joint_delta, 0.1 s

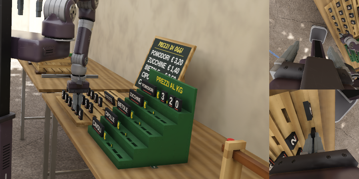R joints -7 48 50 100 1 -18 -39, 282 -163 54, 1 0 -100, -70 71 -1, 9. L joints -9 -6 8 125 0 54 9, 318 147 454, 0 0 -100, 0 -100 0, 94. Torso joints 872. Base. Camera -1201 -1001 545, 91 34 -22, 37 -92 9

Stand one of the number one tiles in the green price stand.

R500493500506500501500491 B500500500
